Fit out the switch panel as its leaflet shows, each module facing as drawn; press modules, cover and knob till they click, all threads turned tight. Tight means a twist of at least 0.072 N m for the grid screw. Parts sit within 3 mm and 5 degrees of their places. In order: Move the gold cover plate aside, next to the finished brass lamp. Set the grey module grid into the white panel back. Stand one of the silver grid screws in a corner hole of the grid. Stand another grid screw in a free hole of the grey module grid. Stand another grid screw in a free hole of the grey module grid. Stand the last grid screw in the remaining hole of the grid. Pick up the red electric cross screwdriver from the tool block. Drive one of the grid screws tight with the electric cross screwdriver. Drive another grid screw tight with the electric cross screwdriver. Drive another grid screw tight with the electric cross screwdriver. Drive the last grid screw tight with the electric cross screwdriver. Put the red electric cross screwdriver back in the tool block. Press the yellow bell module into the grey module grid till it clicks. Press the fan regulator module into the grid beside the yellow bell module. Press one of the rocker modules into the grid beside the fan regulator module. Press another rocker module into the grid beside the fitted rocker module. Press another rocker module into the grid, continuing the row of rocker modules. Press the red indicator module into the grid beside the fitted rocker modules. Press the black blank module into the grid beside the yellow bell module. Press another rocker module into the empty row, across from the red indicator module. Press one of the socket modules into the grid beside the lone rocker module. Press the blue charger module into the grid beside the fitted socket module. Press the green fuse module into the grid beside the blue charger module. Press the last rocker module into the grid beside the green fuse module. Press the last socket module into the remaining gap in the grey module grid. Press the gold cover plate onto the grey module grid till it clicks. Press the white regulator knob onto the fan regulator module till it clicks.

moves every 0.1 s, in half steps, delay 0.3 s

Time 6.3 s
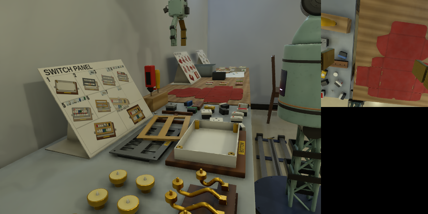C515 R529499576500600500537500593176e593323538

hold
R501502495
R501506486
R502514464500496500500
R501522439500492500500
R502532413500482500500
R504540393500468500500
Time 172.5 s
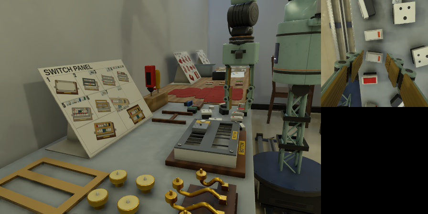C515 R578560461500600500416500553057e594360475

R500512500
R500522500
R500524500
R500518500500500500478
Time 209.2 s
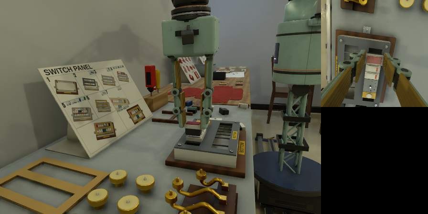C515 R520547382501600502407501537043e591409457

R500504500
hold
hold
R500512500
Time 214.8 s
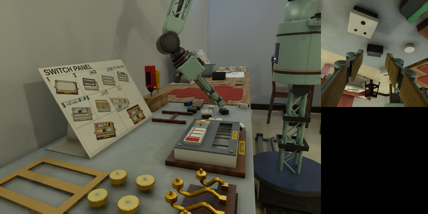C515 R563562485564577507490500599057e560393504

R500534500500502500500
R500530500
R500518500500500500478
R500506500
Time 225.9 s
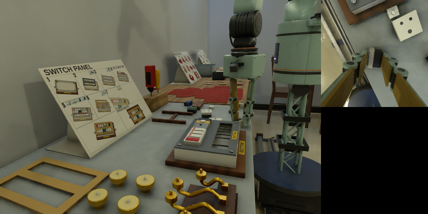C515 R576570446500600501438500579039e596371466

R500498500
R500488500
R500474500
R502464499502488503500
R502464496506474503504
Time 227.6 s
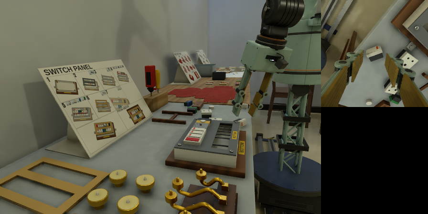C515 R578560442481595525404488476056e615367452

R507504491515474498500
R503512498507490500500
R502514499
R500508500
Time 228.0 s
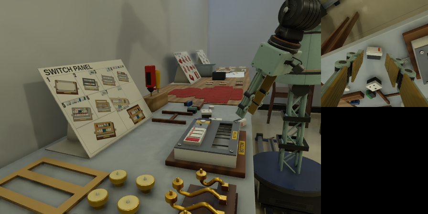C515 R580559440474590534420499440056e622371446

hold
hold
R498502501
R498510501
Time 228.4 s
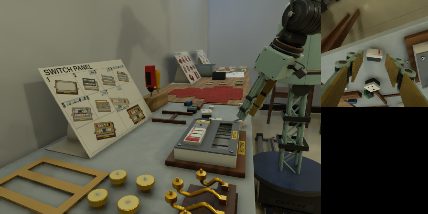C515 R580561439473590535421500438056e623374444

R499520503
R499530503500498500500
R500534500
R500528500
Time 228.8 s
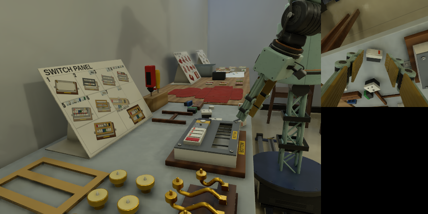C515 R580562440473590535421500439056e623374444

R500518500498500501480
hold
hold
hold
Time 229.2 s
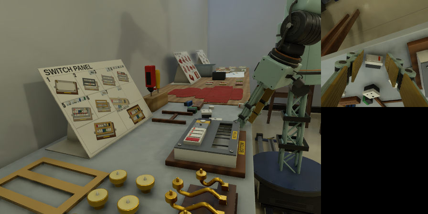C515 R580569440473590535421500438056e622380442

R500500500
hold
hold
R500492500
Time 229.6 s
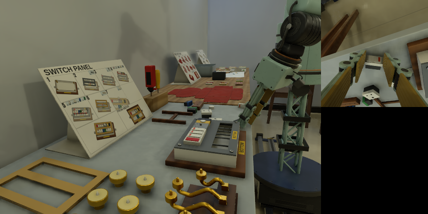C515 R580569440472590534422500438044e622381442

R500478500
R501450502495502499500
R500428500487508498500
R490412492473520493500
R480408482459530489500
R464418463446536490500
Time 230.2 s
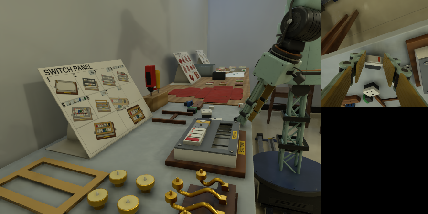C515 R580564440472590533421498438044e623375444

R450438439437540491500
R443462427439538492500
R442478430445532493500
R447484429446528495500
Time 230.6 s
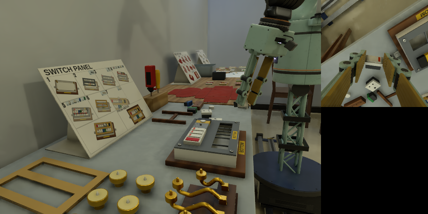C515 R576546435479597511411486456044e618353459

R440484417440530493500
R433488405433534488500
R424490394427536490500
R424490391426534493500
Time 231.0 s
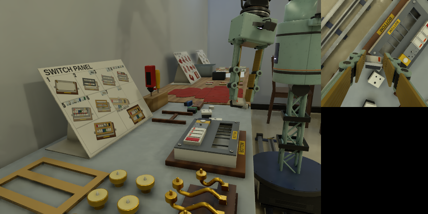C515 R565539420482596478403479487044e608348470

R426500395429530498500
R429516400433526500500
R443540422446520504500
R463560450465512504500
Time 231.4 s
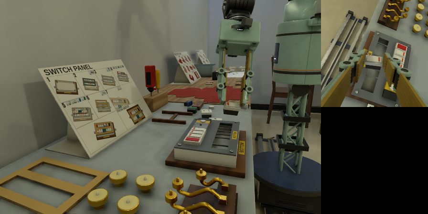C515 R549537396478575438403491523044e593364473

R481556476481506504500
R493542492
R500524500
R500514500
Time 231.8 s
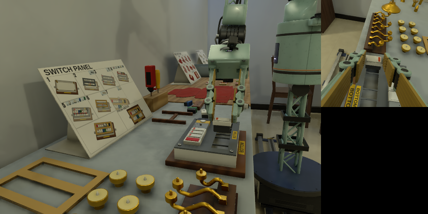C515 R540544382470555422406500535044e587383469

R500510500
hold
hold
R498512501
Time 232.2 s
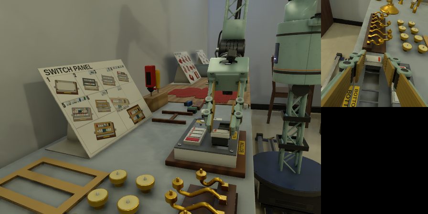C515 R539550381469552420407500536044e586392467

R498522501
R500530500
R500530500
R500526500
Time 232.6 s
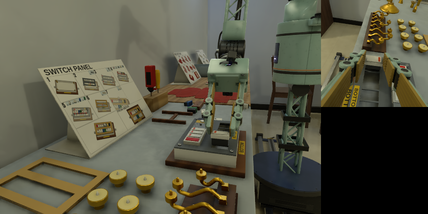C515 R539552381469552421407500536044e586393467

R500526500
R501524502
R501532502502500499500
R501538502
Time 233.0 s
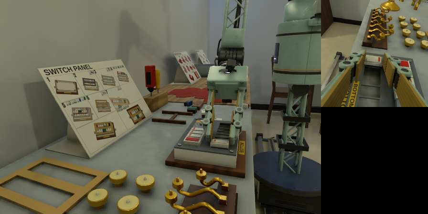C515 R539557381469551420407500536044e585399467

R501540502
R501540502
hold
hold
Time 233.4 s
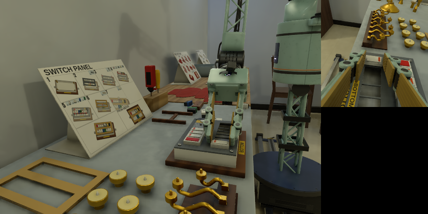C515 R539557381468549419407500536044e584401467

R500516500508502498508
R499500498508502498510
R499496498
hold
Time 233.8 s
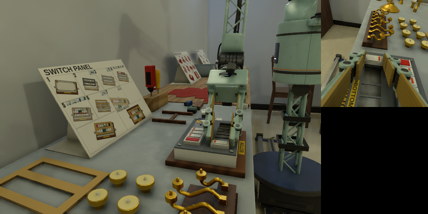C515 R539558381468549419407500536044e584402467

R500498500502500499500
R500498500
R500490500
R502478503502502499500
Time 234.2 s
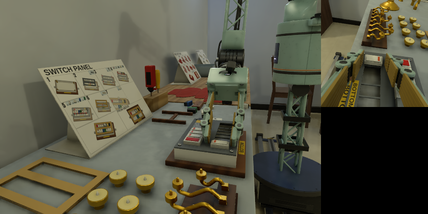C515 R539558381468551420407500537054e585399466

R507460524506508494500
R511448547512516486500
R515458572522532471500
R519480591533546457500
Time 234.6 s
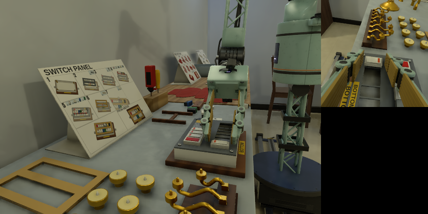C515 R539555381468552421407500537054e585396467

R523496598534556452500
R524502600534562452503
R523506598530566452500
R519506591526562454500
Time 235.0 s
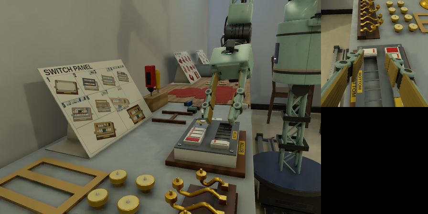C515 R542548395465568436418511556054e591375469

R513504569519548466500
R507504543515532477500
R503504528510522485500
R502502527508520486500
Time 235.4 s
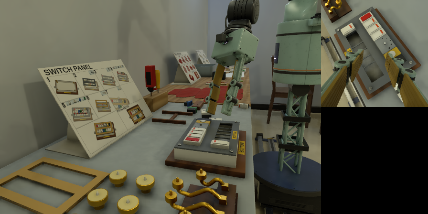C515 R547548418471590468461520590057e598359471

R501502530508520486500
R505502527506520487500
R505504527506520487500
R504506535508524486500
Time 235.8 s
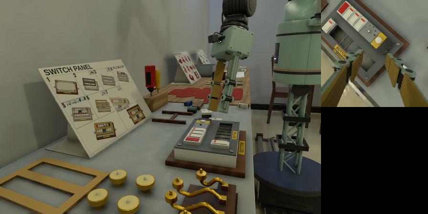C515 R548549424477595477479518596057e597358473

R503506537510528485500
R504508539511530484500
R504508539511530484500
R507518543511530484500
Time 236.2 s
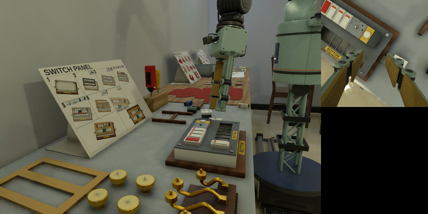C515 R549549429483597484494516599057e596358474

R510536552514534480500
R506544545510528482500
R501538525506514490500
R501526509502504496500
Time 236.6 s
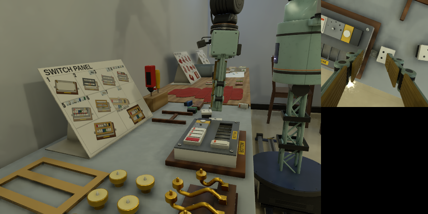C515 R550551438492599494518507598057e593360476

R502516499
R500510500
hold
hold
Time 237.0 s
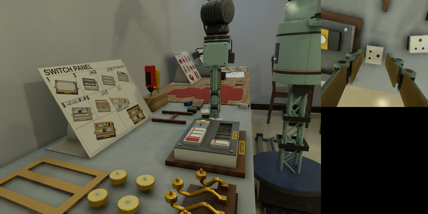C515 R551559444500600500532500595057e588367477

hold
hold
hold
R499510498
R499522498
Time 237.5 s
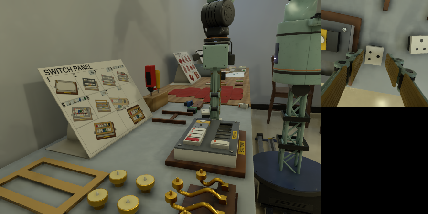C515 R551560444500600500531500595057e588368476

R499526498
R500518500500500500478
R500508500
R500504500
hold
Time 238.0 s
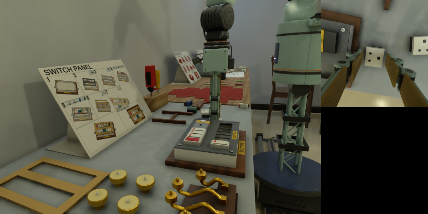C515 R551564444500600500531500595057e587372475

hold
hold
hold
R500492500
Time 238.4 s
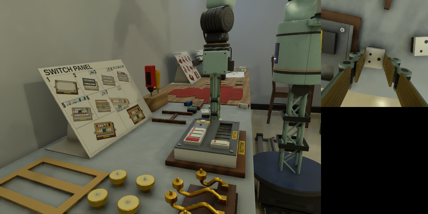C515 R551565444500600500531500595044e587373475

R500478500
R500452500500494500500
R500430496500484500500
R496414474502462499500
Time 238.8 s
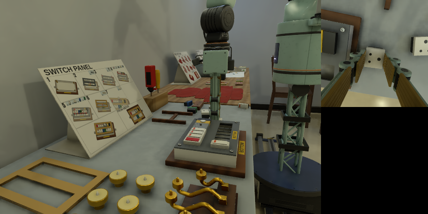C515 R551564444500600500531500595043e587372475

R492414447502440499500
R486432418503428498500
R481454397502424499500
R479474385500424500500
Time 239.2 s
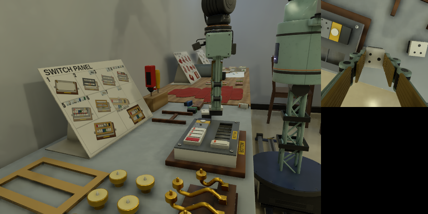C515 R550549441499600499512501599043e591361478

R478484383498424501500
R478488380497424502500
R478494380496424500500
R479506382496424500500
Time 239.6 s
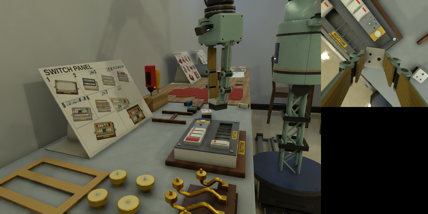C515 R546539416501600502451499587043e598364468

R480524391494430501500
R485546419495450503500
R490558452495472503500
R495552480493488504500
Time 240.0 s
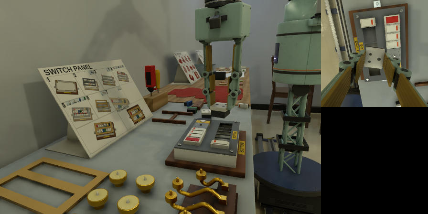C515 R542539394502600503416500554043e600375461

R499534494
R500518500
R500512500
hold
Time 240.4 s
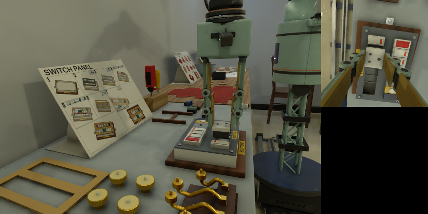C515 R540549385500600501407500537043e600390454

hold
hold
R500512500
R500524500
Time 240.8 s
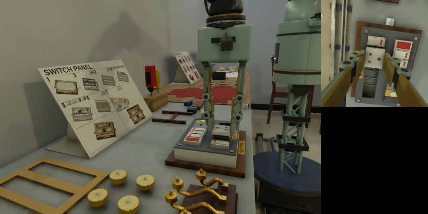C515 R540551385500600500407500537043e600391454

R500530500
R501528502
R501522502
R500524500
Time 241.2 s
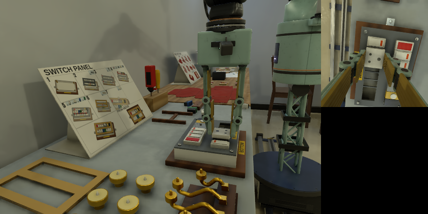C515 R540555385500600500407500537044e599394454

R501522502
R501528502
R502534503
R502538503
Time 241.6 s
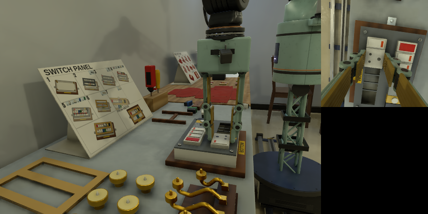C515 R540557385500600500407500537044e599396454

R502540503
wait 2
R501522502500500500508
R501506502500500500510
R501502502
R500500500
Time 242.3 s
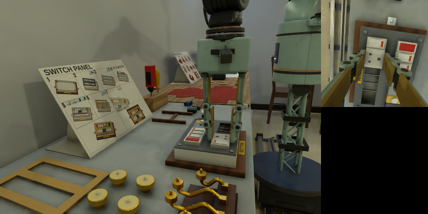C515 R540557385500600500407500537043e599397453

hold
R500498500
R500490500
R499480503
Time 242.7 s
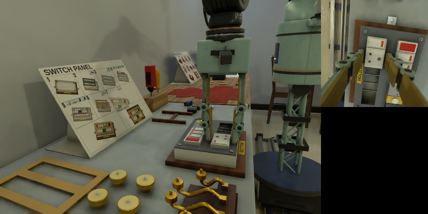C515 R540558385500600500407500537054e599396454

R498462517500498500500
R499450538500496500500
R497456574500488500500
R497478606502480499500
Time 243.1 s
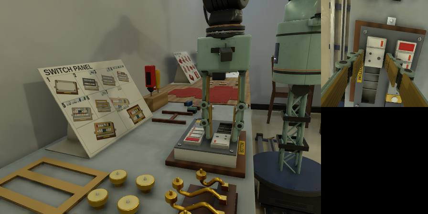C515 R540556385500600500407500537054e599395454

R496496623501472497500
R497500625501466497500
R497504625503462498500
R495506626506462499500
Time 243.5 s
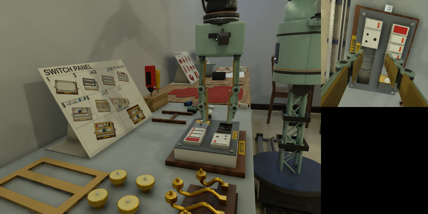C515 R540548400499600499404499529054e597379461

R497506625503462498500
R497504625503462498500
R495504626503462498500
R497506625506462499500
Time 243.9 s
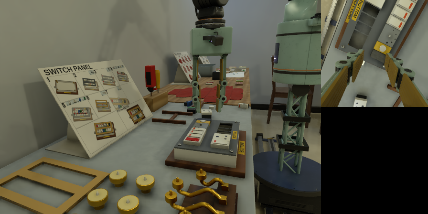C515 R539548426499600499400499502054e591367474

R497506625506462499500
R496504623503462498500
R495504626503464498500
R495508626503464498503
